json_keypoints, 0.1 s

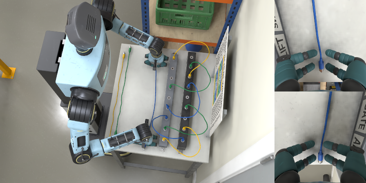R 314 -225 4, 0 0 -100, 100 0 0, 18, tips 19 -19 116, 19 14 112, -19 18 112, -19 -18 112. L 315 227 3, 0 -1 -100, -100 1 0, 16, tips 19 19 114, 19 -14 112, -19 -20 111, -19 20 111. Base. Camera 406 -585 1849, -9 32 -94, 99 14 -4
{"right": {"points": [313.2, -225.3, 123.8, 294.7, -225.4, 3.7, 332.4, -225.5, 3.8], "thumb": [18.6, -19.4, 115.9], "index": [18.6, 14.4, 112.4], "middle": [-18.6, 17.6, 111.7], "ring": [-18.6, -17.5, 111.7]}, "left": {"points": [315.4, 227.4, 122.8, 296.9, 226.9, 2.8, 333.3, 226.6, 2.7], "thumb": [18.6, 18.7, 113.5], "index": [18.6, -13.9, 112.2], "middle": [-18.6, -20.3, 111.4], "ring": [-18.6, 20.2, 111.2]}, "base": [0.0, 0.0, 0.000]}

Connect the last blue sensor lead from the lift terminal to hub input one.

{"right": {"points": [313.2, -225.0, 119.8, 286.1, -225.0, -0.3, 341.2, -225.2, -0.1], "thumb": [18.6, -26.5, 111.3], "index": [18.6, 27.1, 111.4], "middle": [-18.6, 26.8, 110.1], "ring": [-18.6, -27.2, 110.1]}, "left": {"points": [315.4, 227.9, 119.4, 295.8, 227.4, -0.6, 334.6, 227.1, -0.7], "thumb": [18.6, 21.0, 109.8], "index": [18.6, -20.6, 110.0], "middle": [-18.6, -21.9, 108.2], "ring": [-18.6, 21.8, 108.5]}}
